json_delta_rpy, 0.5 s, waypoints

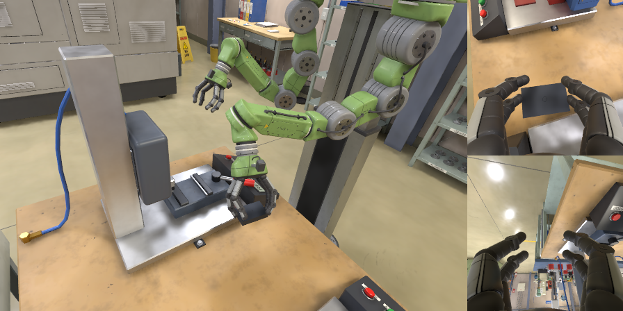R 420 -320 181, 56 10 -82, -18 98 0, 60, tips 18 -38 146, 18 38 147, -18 38 147, -18 -38 147. L 567 212 124, 17 57 -81, 96 -29 0, 50, tips 18 33 147, 18 -33 146, -18 -45 147, -18 45 147. Camera 919 556 638, -50 -65 -57, -82 56 8

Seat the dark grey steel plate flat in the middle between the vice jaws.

{"right": {"position": {"x": -0.2, "y": 0.2, "z": 0.1}, "thumb": {"thumb_x": 0.1, "thumb_y": 0.5, "thumb_z": 0.2}, "index": {"index_x": 0.0, "index_y": 0.3, "index_z": 0.0}, "middle": {"middle_x": 0.0, "middle_y": 0.3, "middle_z": 0.0}, "ring": {"ring_x": 0.0, "ring_y": -0.3, "ring_z": 0.0}}, "left": {"position": {"x": 26.8, "y": -59.2, "z": 3.2}, "rotation": {"roll": 0.0, "pitch": -0.2, "yaw": -32.1}, "thumb": {"thumb_x": 0.0, "thumb_y": 0.1, "thumb_z": 0.0}, "index": {"index_x": 0.0, "index_y": 0.6, "index_z": 0.3}, "middle": {"middle_x": 0.0, "middle_y": 49.0, "middle_z": -15.0}, "ring": {"ring_x": 0.0, "ring_y": -48.9, "ring_z": -14.9}}}
